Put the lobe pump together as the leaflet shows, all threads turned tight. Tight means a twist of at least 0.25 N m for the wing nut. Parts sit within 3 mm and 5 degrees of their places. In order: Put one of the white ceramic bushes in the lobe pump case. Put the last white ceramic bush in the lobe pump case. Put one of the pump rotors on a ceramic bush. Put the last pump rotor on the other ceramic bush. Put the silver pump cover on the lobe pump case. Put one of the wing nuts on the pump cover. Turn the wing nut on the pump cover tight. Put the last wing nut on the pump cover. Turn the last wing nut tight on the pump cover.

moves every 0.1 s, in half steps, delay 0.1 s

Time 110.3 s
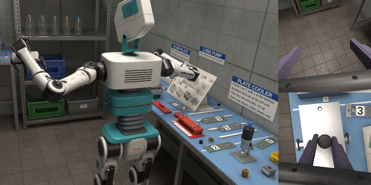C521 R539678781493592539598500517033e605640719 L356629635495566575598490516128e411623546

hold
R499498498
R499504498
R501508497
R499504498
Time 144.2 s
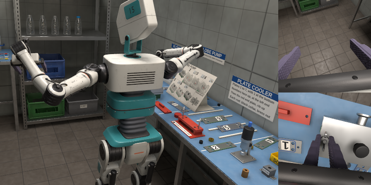C521 R549684760500600499466500594020e606598713 L360629627495566575598490515128e414623538

R499500498502564499500
R500500500502548499500
R500500500500538500500
R500500500498530501500
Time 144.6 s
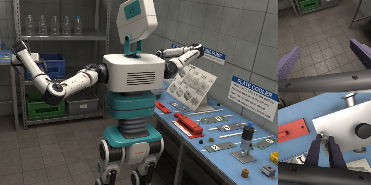C521 R549684759500600500505500600019e606597713 L360629627495566575598490515128e414623538

R500500500500524500500
hold
hold
hold
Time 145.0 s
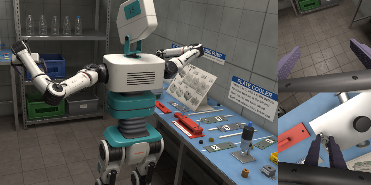C521 R549684759500600500521500598019e605597713 L360629627495566575598490515128e414623538

R500500500500504500525
hold
hold
hold
hold
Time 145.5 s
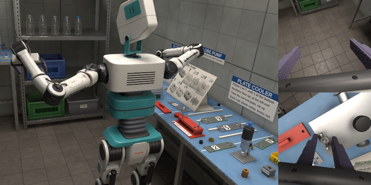C521 R549684759500600500522500598044e605597713 L360629627495566575598490515128e414623538

hold
R500488500
R500468500
R500444500
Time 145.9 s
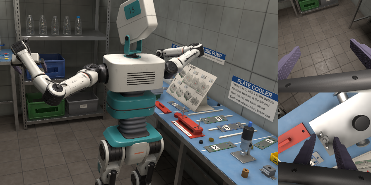C521 R549681759500600500522500598044e606596713 L360629627495566575598490515128e414623538

R501426502e504486490
R511420506502508499500e507488486
R528424517507518497500e514492481
R541436527514526497500
